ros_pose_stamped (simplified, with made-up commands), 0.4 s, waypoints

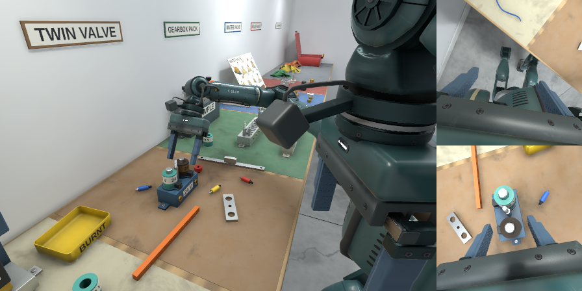R 498 -302 103, 20 47 -86, 92 -39 0, 66. L 256 133 258, 0 0 -100, 0 -100 0, 110. Base. Camera 377 313 453, 2 -89 -45, -100 -3 0
right_pose: {position: {x: 0.4984, y: -0.3017, z: 0.1028}, orientation: {x: -0.804, y: -0.532, z: -0.222, w: 0.149}}
right_gripper: {position: 0.0658}
left_pose: {position: {x: 0.2562, y: 0.1333, z: 0.2580}, orientation: {x: 1.000, y: 0.001, z: 0.001, w: 0.001}}
left_gripper: {position: 0.1100}
base: {forward: 0.0000, left: 0.0000, turn_left: 0.000}

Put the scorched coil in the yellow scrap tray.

right_pose: {position: {x: 0.4972, y: -0.3016, z: 0.0827}, orientation: {x: -0.804, y: -0.532, z: -0.221, w: 0.149}}
left_pose: {position: {x: 0.2562, y: 0.1334, z: 0.2580}, orientation: {x: 1.000, y: 0.001, z: 0.001, w: 0.001}}
base: {forward: 0.0004, left: 0.0003, turn_left: 0.000}
